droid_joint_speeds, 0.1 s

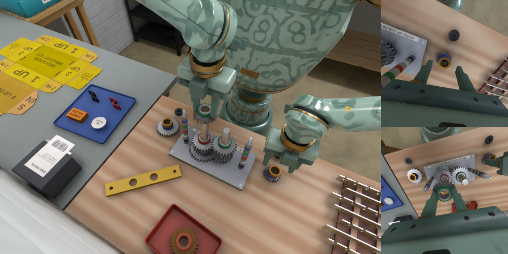R joints 110 17 -106 105 -105 89 -123, 406 -31 214, 0 0 -100, -1 100 0, 35. L joints 95 42 -119 118 98 -77 110, 376 183 68, -1 0 -100, -15 99 0, 57. Torso joints 388. Base. Camera 726 120 625, -50 -30 -81, -49 87 -2

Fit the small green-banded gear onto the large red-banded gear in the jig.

[-0.07, -0.04, -0.03, 0.00, -0.06, -0.06, 0.07, 1.00, 0.00, 0.01, 0.00, 0.02, -0.01, 0.00, 0.01, 0.48, 0.000, 0.000, 0.000, 0.00]
